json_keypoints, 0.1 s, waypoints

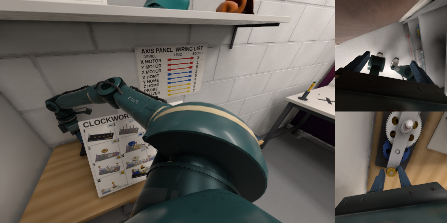R 612 -348 855, -2 -2 -100, -93 37 1, 35. L 292 112 664, 10 -6 -99, 13 -99 7, 110. Base. Head -72 34. Camera 57 -84 1311, 25 -79 -57, -95 -31 0
{"right": {"points": [613.9, -346.1, 975.4, 637.1, -358.2, 855.2, 586.5, -338.0, 855.8]}, "left": {"points": [279.3, 119.1, 783.6, 300.3, 48.2, 668.9, 283.1, 176.7, 659.9]}, "base": [0.0, 0.0, 0.000], "head": [-1.260, 0.601]}

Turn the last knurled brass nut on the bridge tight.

{"right": {"points": [612.8, -346.9, 975.0, 638.5, -351.5, 854.7, 584.3, -346.5, 855.3]}, "left": {"points": [279.2, 119.1, 783.6, 300.2, 48.1, 669.0, 283.0, 176.6, 660.0]}, "base": [-0.4, -0.2, 0.000], "head": [-1.258, 0.601]}
